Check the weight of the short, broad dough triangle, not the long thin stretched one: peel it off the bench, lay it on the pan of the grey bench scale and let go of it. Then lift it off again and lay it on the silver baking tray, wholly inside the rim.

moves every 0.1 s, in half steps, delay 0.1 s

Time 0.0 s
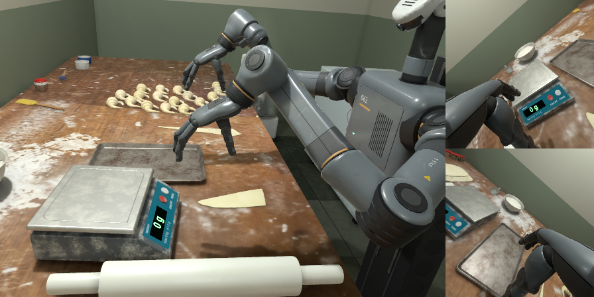C526 R491574515500600500401500488096t517487622i529606624m506607625r482607621e564580573 L497584420500600500599500512096t517513622i529394623m506393625r482393621e575577360

hold
Rm500498500
Rm500481499r501490501
Rm500456486r504458495
Ri500499500m500445464r505437468
Rm500458457r504448448
Rm500481469r501477454
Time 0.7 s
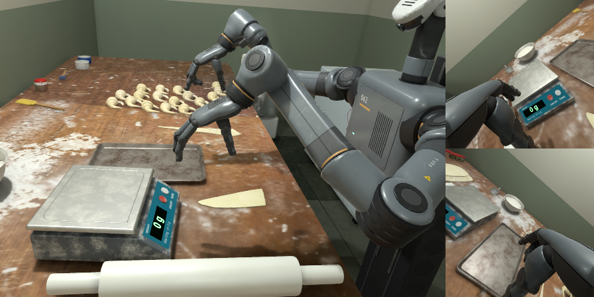C526 R491574515500600500401500488073t517487622i529605624m506549592r487544592e564580573 L497584420500600500599500512096t517513622i529394623m506393625r482393621e575577360

Rr500496476
Rm500499494
Ri500499501m500500495r500500497
R502504492500494500500t500506502i499489502 L507500488
R502512480500484500500t500511502i498484500 L516500468
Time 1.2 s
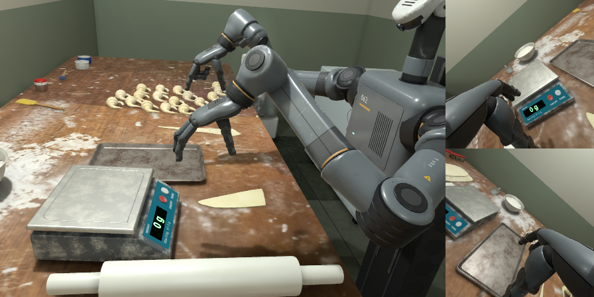C526 R491575515500600500401500486069t517488622i529602625m506544575r487540567e564580573 L497584419500600500599500512096t517513622i529394623m506393625r482393621e576577360

R504520468500476500500t500512501 L526500448
R504524459500470500500t500511499i499490492 L532500433
R504526455500464500500t500509494i499489486 L534500430
R504528455500462500500t500512487i500496493 L536500431
R504528455500464500500t500509488i500497493 L535500432
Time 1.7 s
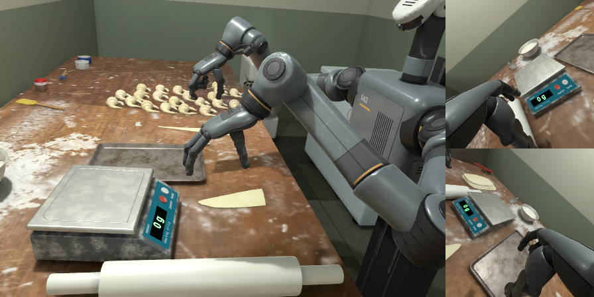C526 R492582503500600500411500455036t517510615i527581614m506544575r487540566e563584571 L507584400499600500599501512096t517513622i529394623m506393625r482393621e590578349

R504528455500464500500t500504493 L533498432
R504528452498464499500t500501500i500499499 L534498430
R504528452498464499500t500503500i500496499m500500499r500500499 L534500430
R504528455500462500500t500501499i500499500m500500501r500500501 L534502430
R504530455500462500500t500502499i500497499m500500499r500500499 L535500432
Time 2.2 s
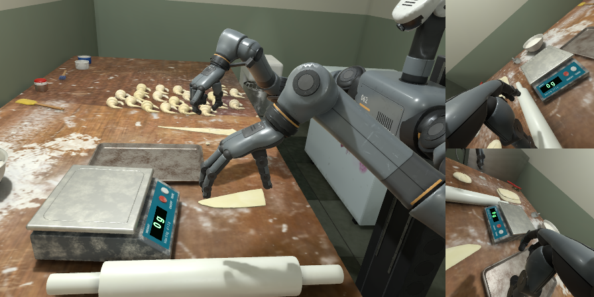C526 R493589491500600500429500429030t517514611i527577611m506544574r487540566e560588566 L515584383499600500599501512096t517513622i529394623m506393625r482393621e609576341

R504530455500464500500t500505499i500496499m500500497r500500498 L532500438
R504530455499464502500t500507499i499494498r500500497 L525500446
R503528454499464502500t500499498i500503500m500500501r500500501 L517500461
R503530454498464499500m500500503
R504530455498464499500t500495499 L501500498
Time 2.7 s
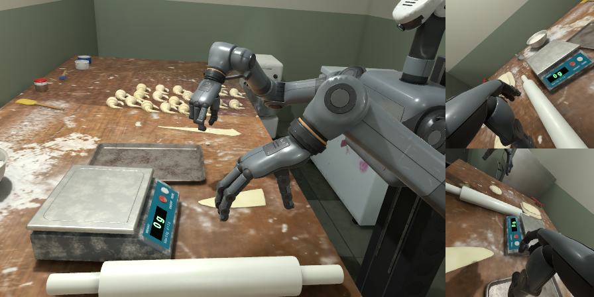C526 R495597478500600500457500410028t517516609i527577610m506544574r487540566e556592559 L521584371499600500599501512096t517513622i529394623m506393625r482393621e620577340

R504532455500462500500
R504534455500462500500
R504534455500464500500
R504536455500464500500
R504538455500464500500
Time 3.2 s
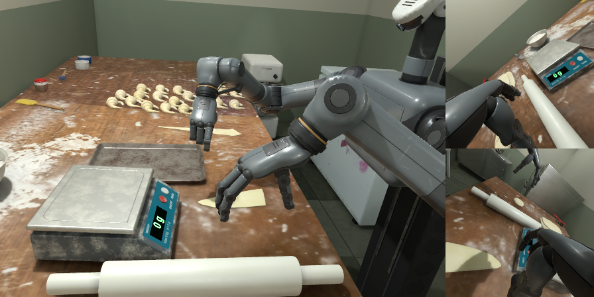C526 R496606466500600500491500400031t517514609i527579611m506544575r487540566e552593549 L521584371499600500599501512096t517513622i529394623m506393625r482393621e619577340

R504544455500464500500
R504552456500466500500
R503566461500470500500
R503582470499476502500
R502586483499486502500
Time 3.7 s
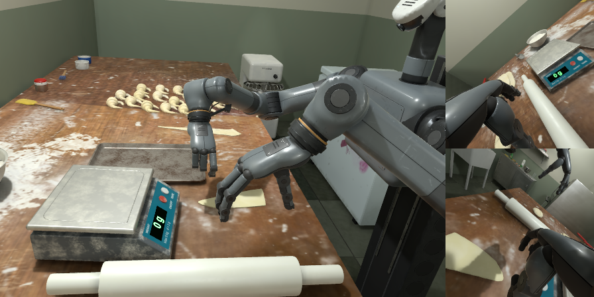C526 R497623455500600500521500402032t517514609i527579611m506544575r487540566e549597538 L521584371499600500599501512096t517513622i529394623m506393625r482393621e619577340

R500576496
R502550501
R502520501
R500502500
hold
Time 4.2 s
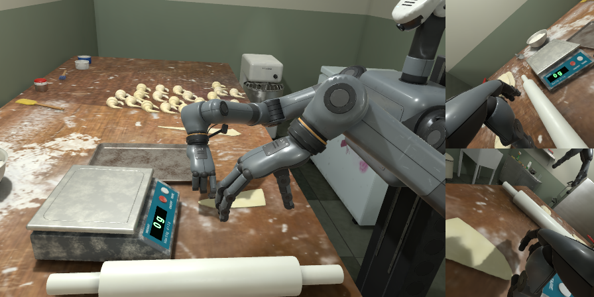C526 R497634454499600500523500403032t517514609i527579611m506544575r487540566e551601537 L521584371499600500599501512096t517513622i529394623m506393625r482393621e619577340

hold
R500510504
R498524508
R500538509
R500544509500502500500
R499540506
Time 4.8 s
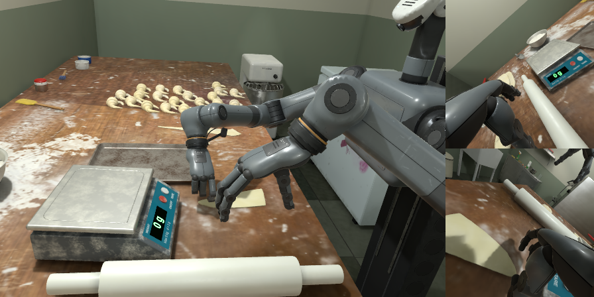C526 R497640456500600500523500403032t517514609i527579611m506544575r487540566e553604538 L521584371499600500599501512096t517513622i529394623m506393625r482393621e619577340

R498530504
R500518500
R502508501
hold
hold
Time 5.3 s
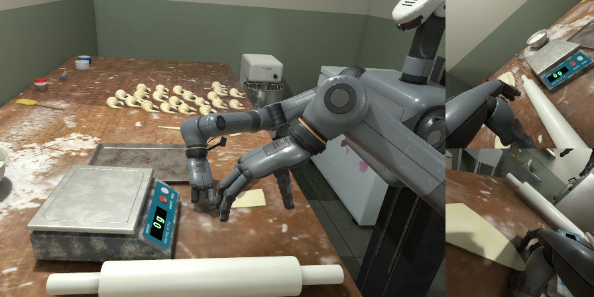C526 R496646456500600500522500402032t517514609i527579610m506544575r487540566e554605538 L521584371499600500599501512096t517513622i529394623m506393625r482393621e619577340

hold
R500504500
R500506500
R500506500
R499506502
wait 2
R506502501i500501501
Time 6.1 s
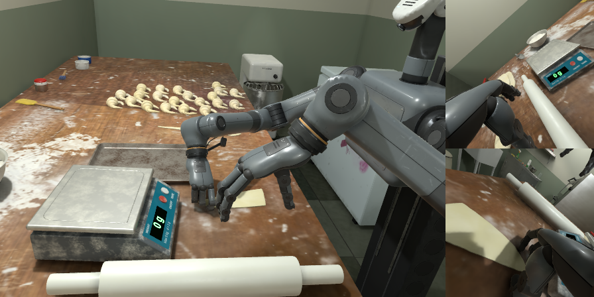C526 R496646456500600500522500402031t517514609i527579610m506544575r487540566e554605538 L521584371499600500599501512096t517513622i529394623m506393625r482393621e619577340

R512500502
R520500502
R522500501
R521502500i500501500
R514502499i500501500
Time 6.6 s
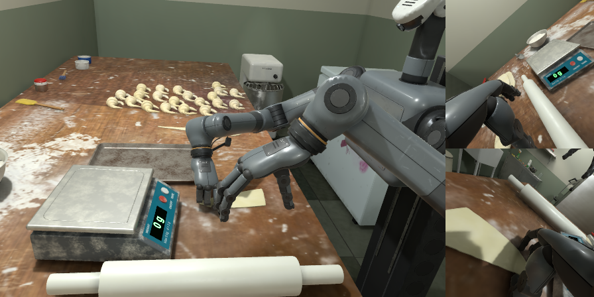C526 R501646456500600500522500402032t517514609i527579610m506544575r487540566e556607541 L521584371499600500599501512096t517513622i529394623m506393625r482393621e619577340

R507504499
R502506501
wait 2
Rt500505499i500495500
R502508501i500495499
R502510501
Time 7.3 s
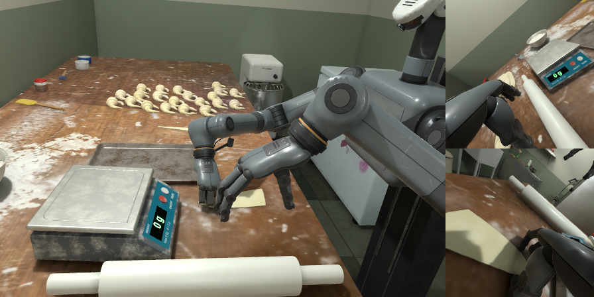C526 R502646456500600500522500402029t517516608i527577610m506544575r487540566e556607541 L521584371499600500599501512096t517513622i529394623m506393625r482393621e619577340

R499510502t500504500i499495500
Rt500504500
Ri499495500
Rt500503500i499495500
Rt500503500
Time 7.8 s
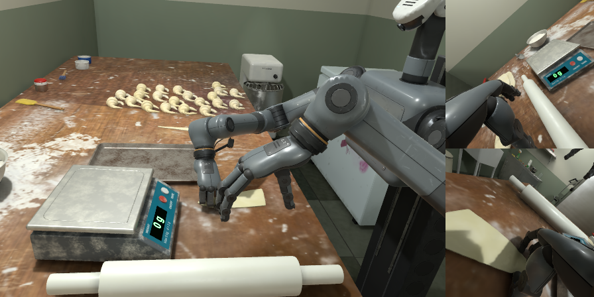C526 R502647456500600500522500402022t517519607i526572608m506544575r487540566e556607541 L521584371499600500599501512096t517513622i529394623m506393625r482393621e619577340

Rt500503500i499496500
Rt500504501i499496501
hold
Rt500504500i499496500
Rt500504500i499495500
Rt500504500
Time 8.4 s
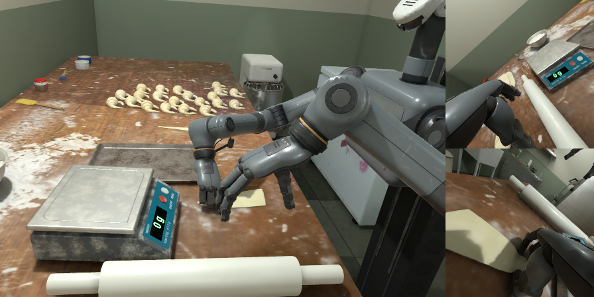C526 R502647456499600500522500402016t517523607i526567609m506544575r487540566e556607541 L521584371499600500599501512096t517513622i529394623m506393625r482393621e619577340

Rt500504500i499495500
hold
Rt501504500i500495500
Rt501504500
Ri500500501
Rt501500500i500499500
Rt501503499i500497499m500500499r500500499
Rt501506498i500494497m500500497r500500497
Rt501508498i500492497
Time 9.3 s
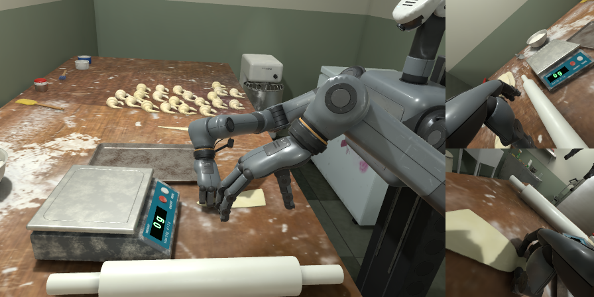C526 R502647456500600500522500402008t517528606i525561607m506544573r487540565e556607541 L521584371499600500599501512096t517513622i529394623m506393625r482393621e619577340

Rm500500497r500500497
Rm500500497r500500497
Rt501506499i500495499m500500497r500500497 L500500500
Ri500495499m500500497r500500497
Ri500494499m500500497r500500497
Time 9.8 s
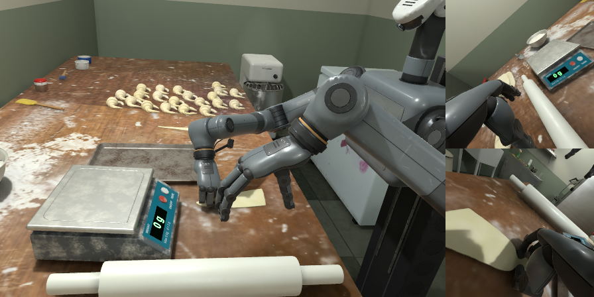C526 R502647456499600500522500402003t517531606i525558607m506544569r487540560e556607541 L521584371499600500599501512096t517513622i529394623m506393625r482393621e619577340

Rt501506498m500500497
Ri500494498m500500497r500501498
Rt501507499m500500497
Ri500494498r500501499
Rm500501498r500501499
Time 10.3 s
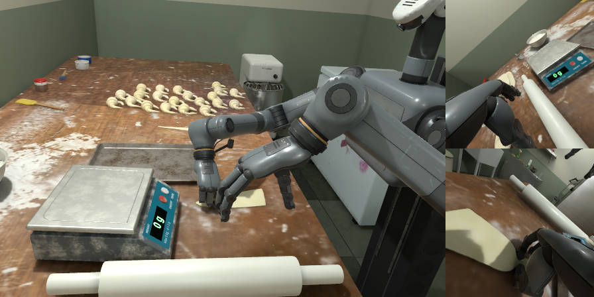C526 R502647456499600500522500402000t517533606i525556607m506544564r487541558e556607541 L521584371499600500599501512096t517513622i529394623m506393625r482393621e619577340

Rt501506498r500501499
Rt501506498i499494498r500501499
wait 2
Rt502507498
Ri500494497
hold
R499504502
R499502502t501502499i500500499m500499503r500499502
R499498502t501495502i501509501m500498507r500498506
R499496502t500490502i501514502m500499507r500499507
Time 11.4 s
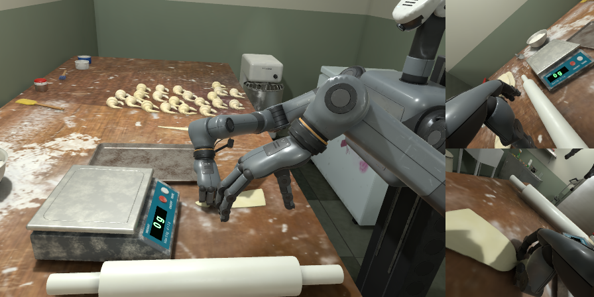C526 R502647457500600500522500402002t517533607i525559608m506543568r487541560e556607541 L521584371499600500599500512096t517513622i529394623m506393625r482393621e619577340

R500494500t500488503i501514502m500500506r500500507
R500494500t500490502i501508501m500501506r500499505
Rt500496500r500499503
R500498500t500500499
hold
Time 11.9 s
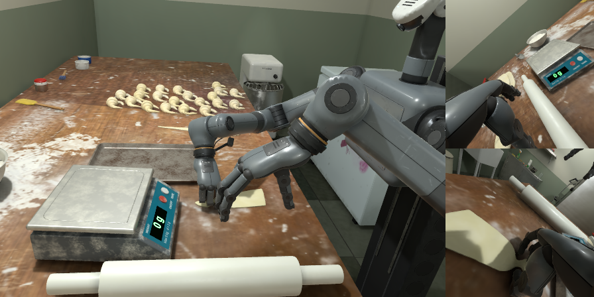C526 R502646457500600500522500402017t517523608i526569609m506544575r487540566e556607541 L521584371499600500599501512096t517513622i529394623m506393625r482393621e619577340

Rt500501499
R500502500
hold
R500504500
hold
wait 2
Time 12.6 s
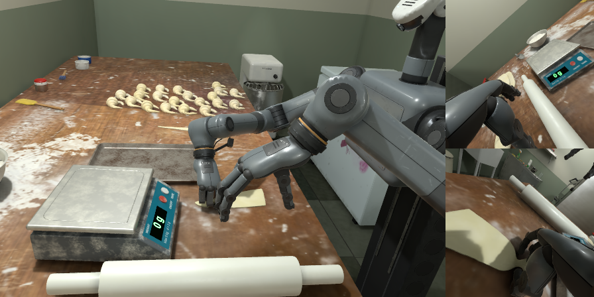C526 R502646456500600500522500402017t517523608i526569609m506544575r487540566e556607541 L521584371499600500599501512096t517513622i529394623m506393625r482393621e619577340

R500502500t500505500i499495500
R500506500
R500508500i499495500
R501508503i499495500
R501508503t500501500
Rt500501500i499496500
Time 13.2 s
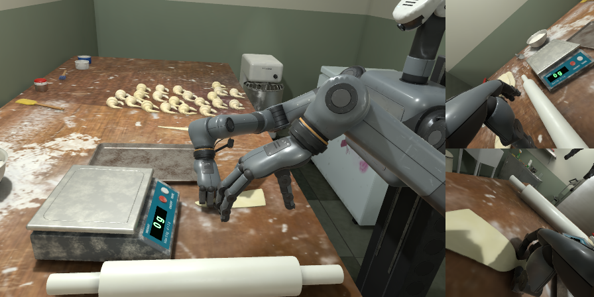C526 R502647456499600500522500402008t517529607i525562608m506544575r487540566e556607541 L521584371499600500599501512096t517513622i529394623m506393625r482393621e619577340

R499508502t500502500i499496500
Rt500503501i499496501
Rt500503501i500496501
Rt500503501i500496501
Rt500504500i499495500
Rt500504500
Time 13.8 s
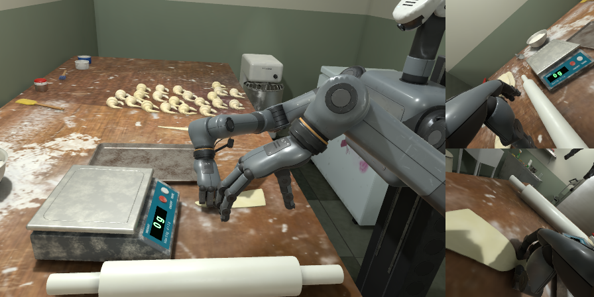C526 R502647456499600500522500402001t517532608i525555609m506544575r487540566e556607541 L521584371499600500599501512096t517513622i529394623m506393625r482393621e619577340

Rt500505500i499495500
Rt501501499i500498499
Rt501505498i500495497m500500498r500500499
Rt501508497i499493496m500500497r500500497
Rt501509497i499492496
R501508503m500500497r500500497
Rm500500497r500500497
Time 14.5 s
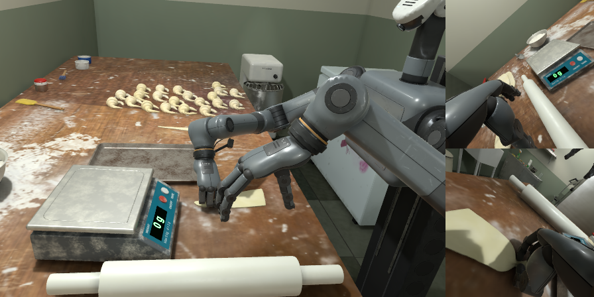C526 R502647456499600500522500402000t516534606i524552608m506544572r487540564e556607541 L521584371499600500599501512096t517513622i529394623m506393625r482393621e619577340

Rt502507498m500500497r500500497
Rm500500497r500500497
Rm500500497r500500497
Rm500500497
Rm500500497r500501498
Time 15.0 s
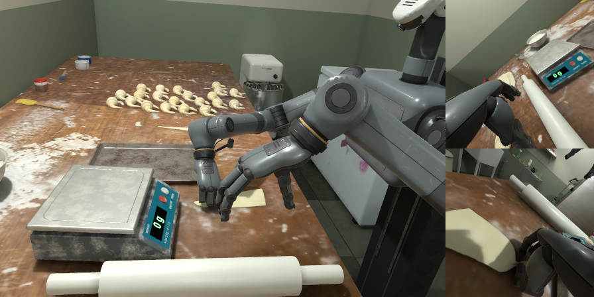C526 R502647456499600500522500402000t516535606i524552608m506544567r487540559e556607541 L521584371499600500599501512096t517513622i529394623m506393625r482393621e619577340

R500506500m500500497
R500500500r500501499
R500492500t502507498m500501498r500501499
R500484500i499494497r500501499
R503480499t502507497r500501499
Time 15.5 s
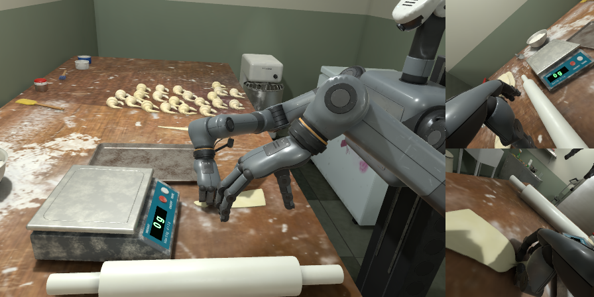C526 R502646456500600500522500402000t516535607i524552608m506545564r487542557e556607541 L521584371500600500599500512096t517513622i529394623m506393625r482393621e619577340

R506480501t502507497i499493497
R508480502t502508497
R510476503
R512474502i500493496
R516470504t503508497
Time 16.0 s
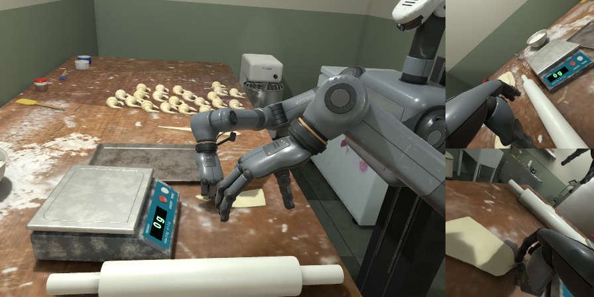C526 R504640457499600500522500402000t515536607i524551608m506545563r486542556e556606543 L521584371499600500599500512096t517513622i529394623m506393625r482393621e619577340

R518466505
R522462505499502497500
R525458505499504497500t503508496
R527454506500506500500i499493496
R529448505500506500500
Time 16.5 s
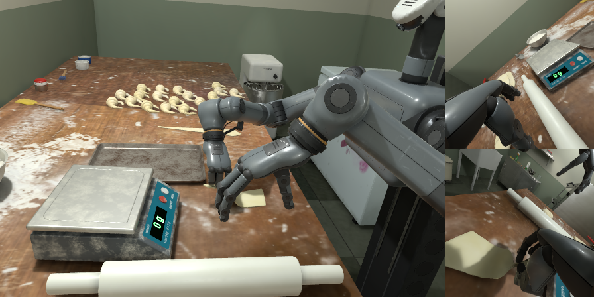C526 R509630458500600500520500402000t515536608i524550608m506545563r486542556e557604547 L521584371499600500599500512096t517513622i529394623m506393625r482393621e619577340

R533444507500508500500
R535438508500510500500
R537434507501512498500
R537428507501514498500t503509496i499493496e496476520
R530418503498518499500
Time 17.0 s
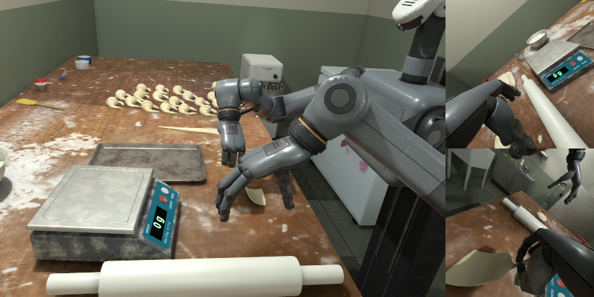C526 R519613460500600500511500401000t515536608i524550608m506545563r486542556e557600553 L521584371499600500599500512096t517513622i529394623m506393625r482393621e619577340

R521410500498522499500
R507404495498528499500
R495402488496532500500
R481404480496534500500i499492495
R470410476496536500500
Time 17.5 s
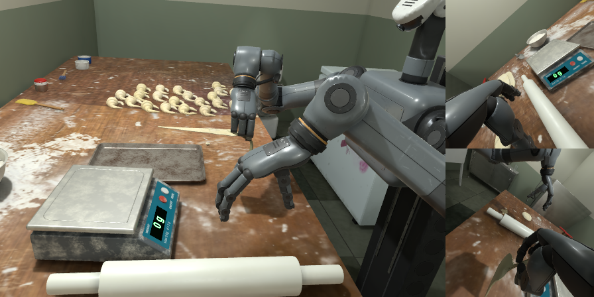C526 R521588459500600497485497401000t515537608i524550609m506545563r486542556e551590551 L521584371499600500599501512096t517513622i529394623m506393625r482393621e619577340

R460422473495536502500
R452436471494536503500
R445448467493536505500
R441456463490536506500
R436466458489534508500
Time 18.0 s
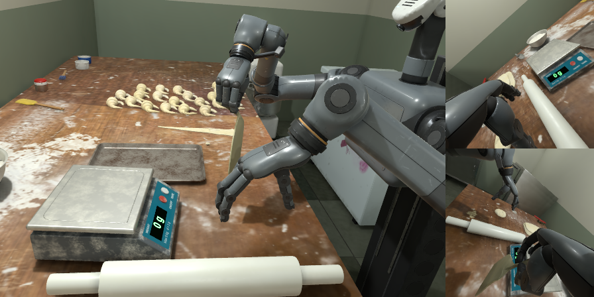C526 R509570450496600492453492412000t515537608i524549609m506545563r486542556e544579542 L521584371499600500599501512096t517513622i529394623m506393625r482393621e619577340

R431476455489534508500
R428484453490534510500
R426488452489534512500
R424492451491534513500
R421496449491534513500
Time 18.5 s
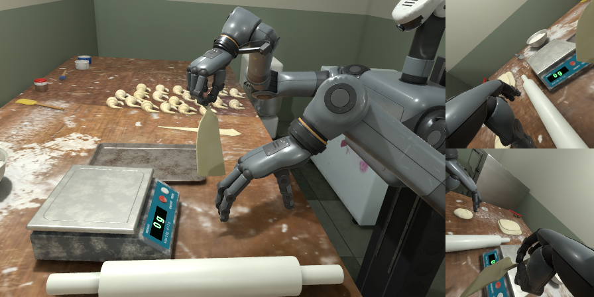C526 R487563436484598485427478435000t515537608i524549609m506545563r486542556e540573529 L521584371499600500599501512096t517513622i529394623m506393625r482393621e619577340

R422498448491534513500
R420500447491534516500
R420500447493534517500t503509496
R420502447493534517500
R423504449494532515500
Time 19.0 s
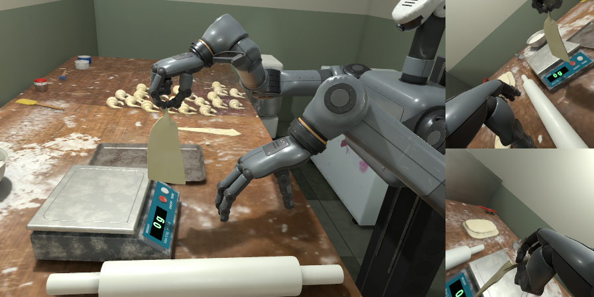C526 R467563423470594485415466460000t515537608i524549608m506545563r486542556e540567510 L521584371499600500599500512096t517513622i529394623m506393625r482393621e619577340

R427504451496530516500
R437502456497526514500
R447502464498520512500
R460502473499516511500
R471502482500512509500
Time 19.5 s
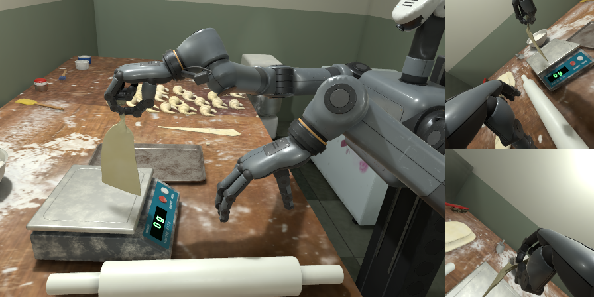C526 R450563411457590491412456482000t515538607i524548608m506545563r486542556e548559485 L521584371500600500599500512096t517513622i529394623m506393625r482393621e619577340

R484500491
R495500497499502502500
Rt504508496
hold
R499502502t503506498i500494496
